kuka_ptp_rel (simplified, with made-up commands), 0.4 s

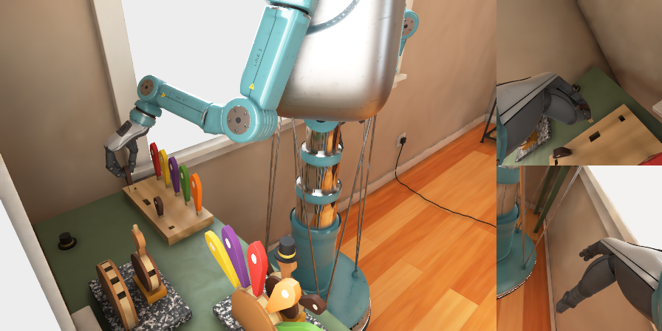R joints -52 26 -9 83 2 12 10, 21 -310 692, 0 0 -100, 96 29 0, 96, tips 15 -12 123, 21 106 124, 4 106 125. L joints 12 18 -16 95 -16 -85 76, 459 333 872, 6 -2 -100, -51 -86 -1, 7, tips 15 -34 125, 21 -56 126, 4 -58 125. Torso joints 432. Base. Camera -123 963 1336, 30 -81 -50, -94 -34 -2

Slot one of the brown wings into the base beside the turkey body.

R: PTP_REL {A1 0.07, A2 -0.02, A3 -0.03, A4 -0.10, A5 -0.01, A6 0.03, A7 0.00}
L: PTP_REL {A1 1.82, A2 6.74, A3 -0.47, A4 -1.44, A5 2.43, A6 -11.13, A7 -9.66}
L: GRIP(0.0)
